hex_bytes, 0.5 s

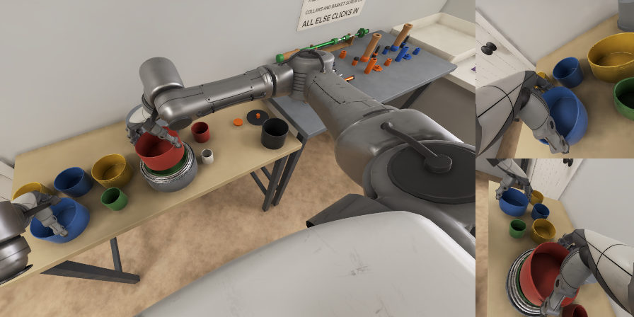R -244 464 373, 11 99 -4, -96 11 26, 104, tips 8 -19 128, 25 120 130, 7 121 131, -11 119 128. L -520 564 192, -1 100 1, 73 1 -68, 104, tips 8 15 130, 25 -117 133, 7 -115 134, -11 -112 131. Base. Camera 624, 0 82 57, 100 0 0

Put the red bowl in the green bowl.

7F18318F07FA78780D0007FF7F08008008008008008008008008008008008008008008008000AC800800800800800800800800800800800800800800800
